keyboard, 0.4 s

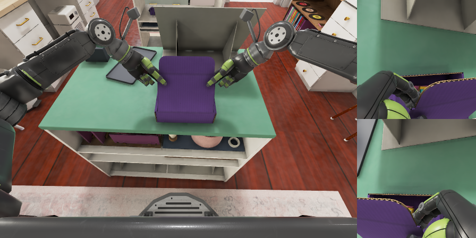R 105 362 401, -78 45 -43, 3 72 70, 2, tips 15 35 124, 23 53 124, 6 51 125, -10 43 56, -22 42 51. L -51 361 406, 74 44 -50, -4 -72 -69, 7, tips 16 -34 124, 23 -58 124, 6 -54 125, -10 -42 57, -22 -41 52. Base. Head 0 55. Camera 1227, 0 82 57, 100 0 0

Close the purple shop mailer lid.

R> f16 w14 k12 j1 x2 L> d1 f17 w13 k12 j1 x7 thumb 0 -2 -1 index 0 1 0 ring -1 -1 -1
